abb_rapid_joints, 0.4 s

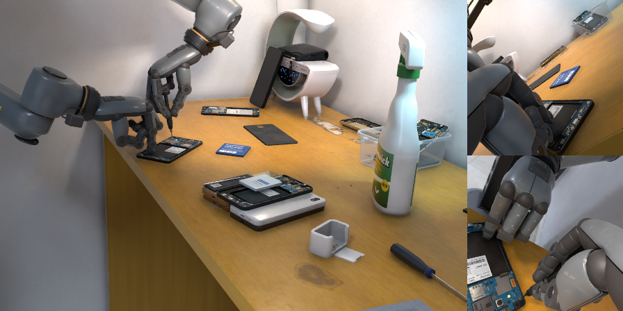R joints 55 22 -56 51 92 -94 -117, 545 -103 64, 1 0 -100, -87 50 -1, 0, tips 17 38 123, 24 53 124, 6 56 124, -14 43 56. L joints 10 1 -66 65 -66 -46 97, 464 -154 16, 46 -13 -88, -85 23 -48, 0, tips 23 -44 81, 23 -40 120, 6 -44 75, -13 -40 67. Torso joints 721. Base. Camera -174 -1048 377, 65 68 -32, 73 -68 4
T_ROB_R: MoveAbsJ [55.3,21.5,-56.5,50.9,92.2,-94.4,-117.3], vmax, fine, tool0;
T_ROB_R: g_MoveTo 0.0;
T_ROB_R: Set_thumb [16.8,38.3,122.7];
T_ROB_R: Set_index [24.0,53.1,124.0];
T_ROB_R: Set_middle [5.6,55.5,124.3];
T_ROB_R: Set_ring [-13.6,43.1,56.3];
T_ROB_L: MoveAbsJ [10.4,1.2,-65.9,65.4,-66.2,-45.6,97.3], vmax, fine, tool0;
T_ROB_L: g_MoveTo 0.0;
T_ROB_L: Set_thumb [23.5,-44.0,80.6];
T_ROB_L: Set_index [22.9,-39.7,120.1];
T_ROB_L: Set_middle [5.6,-43.7,75.1];
T_ROB_L: Set_ring [-13.1,-40.5,66.6];
Set_torso [721.4];
Set_base [0.0,0.0,0.0];

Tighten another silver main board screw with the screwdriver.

T_ROB_R: MoveAbsJ [50.7,25.8,-52.8,57.9,92.7,-87.9,-104.1], vmax, fine, tool0;
T_ROB_R: Set_thumb [17.8,60.1,113.8];
T_ROB_R: Set_index [24.0,46.8,121.7];
T_ROB_R: Set_middle [5.6,37.6,114.2];
T_ROB_R: Set_ring [-13.5,43.2,56.3];
T_ROB_L: MoveAbsJ [10.7,0.8,-66.0,64.0,-66.2,-45.5,97.7], vmax, fine, tool0;
T_ROB_L: Set_thumb [23.5,-43.9,79.9];
T_ROB_L: Set_index [22.9,-36.1,118.7];
T_ROB_L: Set_middle [5.6,-43.6,75.6];
T_ROB_L: Set_ring [-13.1,-40.5,66.5];
